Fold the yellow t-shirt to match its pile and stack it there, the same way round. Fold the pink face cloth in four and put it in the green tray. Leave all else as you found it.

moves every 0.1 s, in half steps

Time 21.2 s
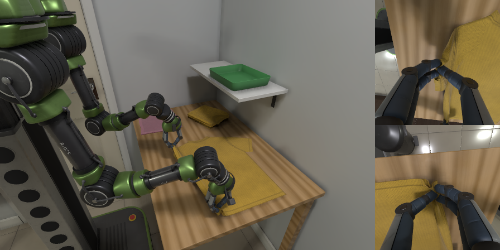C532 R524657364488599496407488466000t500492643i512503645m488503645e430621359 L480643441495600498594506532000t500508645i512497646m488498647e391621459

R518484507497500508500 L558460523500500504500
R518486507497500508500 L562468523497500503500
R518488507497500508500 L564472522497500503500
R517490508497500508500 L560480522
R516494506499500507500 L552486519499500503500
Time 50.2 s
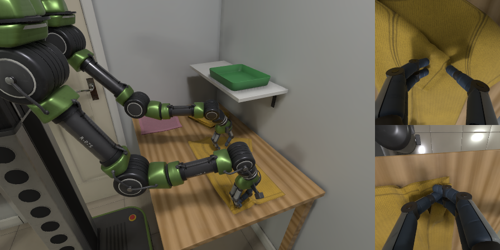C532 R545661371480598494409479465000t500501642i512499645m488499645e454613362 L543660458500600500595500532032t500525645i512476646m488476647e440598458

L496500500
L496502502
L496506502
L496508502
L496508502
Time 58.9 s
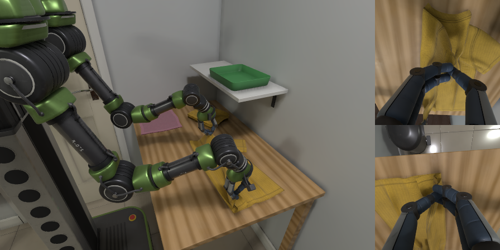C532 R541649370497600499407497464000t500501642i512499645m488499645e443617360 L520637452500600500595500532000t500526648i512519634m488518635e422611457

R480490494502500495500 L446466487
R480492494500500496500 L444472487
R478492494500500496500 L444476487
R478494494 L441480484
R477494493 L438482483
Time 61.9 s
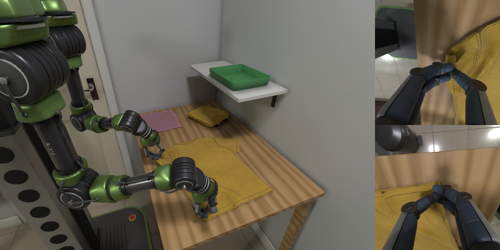C532 R512661360500600500407500464000t500501642i512499645m488499645e411622359 L455659432500600500595500532000t500526648i512519633m488519635e366621470

R459510485 L444518483
R454506485 L444512483
R452504484 L447508484
R457502486 L454504485
R462500488 L462502488
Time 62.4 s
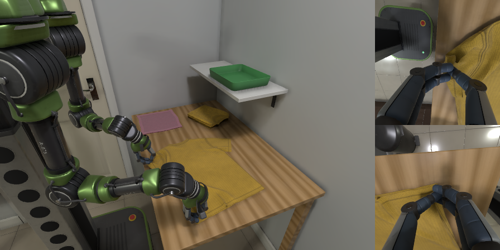C532 R503662357500600500407500464000t500501642i512499645m488498645e402621360 L444662429500600500595500532000t500526648i512519633m488519635e361620476

R473500492 L474500492
L485500496
hold
hold
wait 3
L499502498
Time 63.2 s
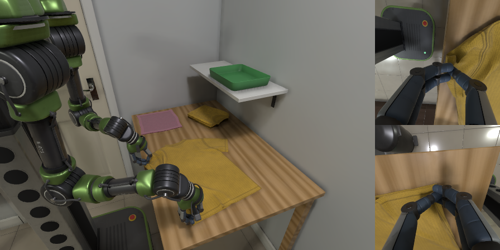C532 R500662356500600500407500464000t500501642i512499645m488498645e399621360 L441662428500600500595500532000t500526648i512519633m488519635e360619478

hold
hold
hold
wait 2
R500498500 L500492500
R500496500 L500484500500498500500
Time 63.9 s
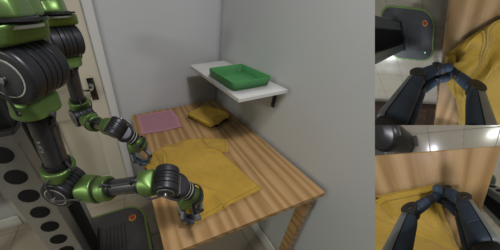C532 R500662356500600500407500464000t500501642i512499645m488498645e399621360 L441661427500600500595500532000t500526648i512519633m488519635e360619478

R501492502500498500500 L504474498
R504490505 L505466498500496500500
R507486506500496500500 L512456497500496500500
R508486508t500520483i500482488m500483488 L516448497500494500500
R510484507500496500500t500518485i500485491m500485491 L522444499502494499500
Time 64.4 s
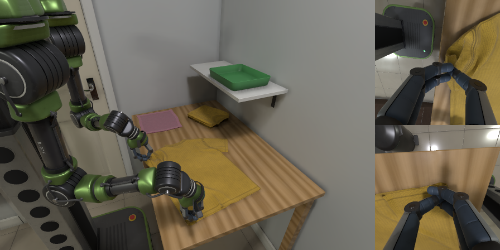C532 R501660357500600500407500462000t500510637i512490639m488490639e401621360 L443654427500600500594500535000t500526648i512519633m488519635e363620475

R510484509500496500500 L523444503502494499500
R513484510500496500500t500484509i500514507m500514507 L526448504500494500500
R514486511500494500500 L529450507500494500500
R514488511500494500500t500486507 L534452509500494500500
R514488511500494500500 L540454511500494500500
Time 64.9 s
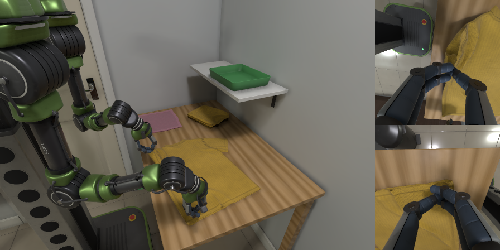C532 R504657359500600500409500459000t500507639i512495643m488494642e404622359 L450643428500600500592500539000t500526648i512519633m488519635e369621469

R516488511500494500500m500510504 L543458514500494500500
R516488511502494499500m500510505 L546462515500494500500
R516490511502494499500i500510505 L548466516502494499500
R516490512 L549468518502494499500
R516492512500496500500t500487505 L549472518502492499500
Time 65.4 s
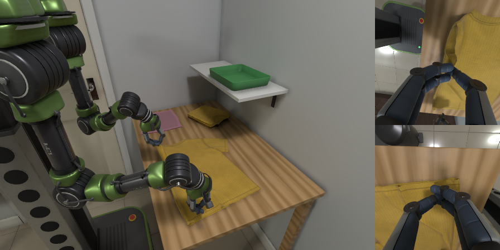C532 R508656361500600501410500456000t500508639i512495643m488495643e408622359 L460636431500600500590500543000t500526648i512519633m488519635e378622462

R516494512500496500500t500486505m500510505 L552474519
R516496511500494500500i500510505 L553482521499494498500
R516496511 L553488521499494498500
R516498511t500487505 L552498523
R516500511m500512506 L552504525
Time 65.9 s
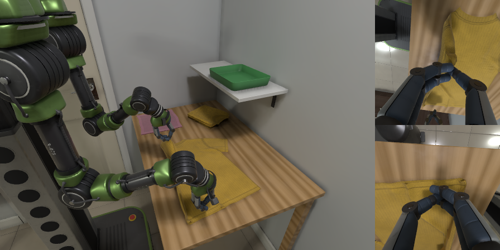C532 R511655363499600500412500453000t500506638i512494643m488493643e413622358 L471633436500600500588500547000t500526648i512519633m488519635e387621458

R517502510i500512506 L551512528
R517504510t500487505 L550514530
R517504510t500487504 L550518529
R516506511t500488504 L548518529
R515506509t500489504m500513506 L544524526
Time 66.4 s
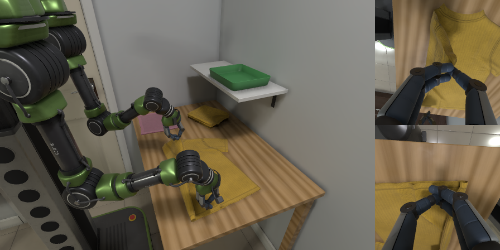C532 R515656365499600500412500453000t500504638i512492643m488492643e416622358 L482637442500600500588500547000t500526648i512519633m488519635e393621457

R515506509t500490503i500513506m500513506 L542528525
R513508510 L541532524
R512508508i500512506m500512506 L540536522
R512508508t500491503 L535536520
R510508507 L530532518
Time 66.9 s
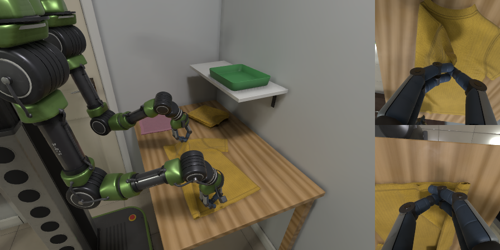C532 R518658367499600500412500453000t500503637i512491643m488491643e419622358 L490644446500600500588500547000t500526648i512519633m488519635e397620458

R507506506t500491502 L521526513
R503504503 L515520509
L507512506
hold
hold
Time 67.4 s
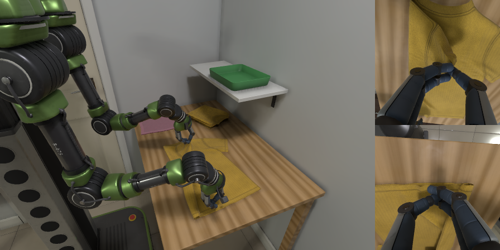C532 R519659367499600501412500453000t500502636i512489642m488489642e420622358 L493647448501600500588500547000t500526648i512519633m488519635e398620458

Rt500492502
Rt500491502
hold
R496498502t500490501i500517507m500517507
R494496501t500481503i500526508m500526508
R487494501500502500500t500471504i500531509m500531509
R480490500500504500500t500469504i500538510m500538510
R476488500t500472504
R476486500499504498500m500539513
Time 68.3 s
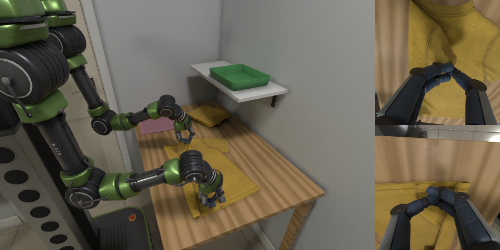C532 R517658367499600501411500454000t500487636i512502644m488502644e417622358 L493647448501600500588500547000t500526648i512519633m488519635e398620458

R473488499500506500500t500483505i500526505m500526505
R473490499500506500500t500495504i500509500m500509500
R473492499500508500500t500499504i500503499m500503499
R473494499500508500500t500501503i500501499m500501499
R473496499500508500500t500502502i500500499m500500499
